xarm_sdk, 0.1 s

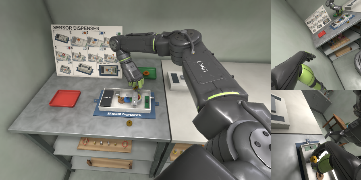R 478 -331 877, 2 1 -100, -100 -7 -2, 18, tips 14 30 125, 24 63 126, 6 63 125, -10 43 56, -22 42 51. L 268 415 1075, 0 0 -100, -85 53 0, 96, tips 15 12 123, 21 -106 124, 4 -106 125, -13 -107 122, -28 -104 102. Base. Head -36 45. Camera 87 -46 1340, 57 -42 -71, -59 -81 0
right.set_servo_cartesian([477.9, -331.4, 877.3, -179.0, 0.6, -86.2])
right.set_gripper_position(162)
right.move_thumb(14.2, 29.8, 124.9)
right.move_index(23.9, 63.3, 125.6)
right.move_middle(6.1, 62.9, 125.1)
right.move_ring(-10.1, 43.3, 55.7)
right.move_little(-21.8, 41.7, 50.8)
left.set_servo_cartesian([268.1, 415.1, 1074.5, 179.9, -0.1, -121.8])
left.set_gripper_position(850)
left.move_thumb(15.0, 12.0, 123.1)
left.move_index(21.1, -105.7, 124.2)
left.move_middle(4.0, -106.2, 125.3)
left.move_ring(-12.5, -106.9, 121.5)
left.move_little(-28.1, -104.4, 102.2)
base.move(0.0, 0.0, 0.0)
head.move(-36.0, 45.1)

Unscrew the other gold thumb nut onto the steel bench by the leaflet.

right.set_servo_cartesian([477.8, -332.5, 877.3, -178.9, 0.2, -85.5])
right.set_gripper_position(33)
right.move_thumb(14.6, 42.3, 121.7)
right.move_index(22.2, 55.3, 123.8)
right.move_middle(6.0, 58.6, 123.6)
right.move_ring(-10.3, 43.6, 55.5)
right.move_little(-21.1, 40.9, 51.5)
left.set_servo_cartesian([268.2, 414.9, 1074.7, 179.9, -0.1, -121.8])
base.move(0.0, 0.1, 0.0)
head.move(-35.8, 45.1)
